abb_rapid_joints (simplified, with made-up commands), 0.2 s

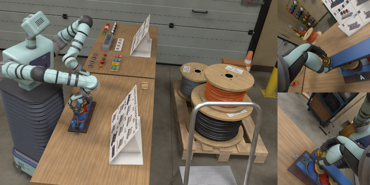R joints 114 31 -109 53 -110 149 -51, 535 -146 998, 0 0 -100, -89 -46 0, 33, tips 13 16 105, 20 62 105, 6 62 105. L joints 140 41 -116 124 120 -92 173, 421 96 998, 0 0 -100, -71 -70 0, 33, tips 13 -17 105, 20 -62 106, 5 -62 105. Torso joints 215. Base. Camera 1469 -1170 2085, -37 73 -58, 87 49 6
T_ROB_R: MoveAbsJ [114.2,31.0,-109.3,53.3,-109.6,148.7,-50.5], v10, fine, tool0;
T_ROB_R: g_MoveTo 33.2;
T_ROB_R: Set_thumb [12.6,16.2,104.6];
T_ROB_R: Set_index [20.1,61.8,105.4];
T_ROB_R: Set_middle [5.5,62.1,105.2];
T_ROB_L: MoveAbsJ [139.6,40.8,-115.5,124.1,120.2,-92.4,172.9], v10, fine, tool0;
T_ROB_L: g_MoveTo 33.2;
T_ROB_L: Set_thumb [12.6,-16.6,104.7];
T_ROB_L: Set_index [20.0,-62.5,105.6];
T_ROB_L: Set_middle [5.2,-62.4,105.2];
Set_torso [214.8];
Set_base [0.0,0.0,0.0];

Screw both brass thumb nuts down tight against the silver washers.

T_ROB_R: MoveAbsJ [114.2,31.0,-109.2,53.4,-109.6,148.6,-50.4], v10, fine, tool0;
T_ROB_R: g_MoveTo 29.0;
T_ROB_R: Set_thumb [12.6,19.2,104.6];
T_ROB_R: Set_index [20.1,58.8,105.4];
T_ROB_R: Set_middle [5.5,59.1,105.2];
T_ROB_L: MoveAbsJ [139.6,40.7,-115.6,124.1,120.1,-92.4,173.0], v10, fine, tool0;
T_ROB_L: g_MoveTo 27.8;
T_ROB_L: Set_thumb [12.6,-20.6,104.7];
T_ROB_L: Set_index [20.0,-58.5,105.6];
T_ROB_L: Set_middle [5.2,-59.4,105.2];
Set_base [0.2,0.0,0.0];
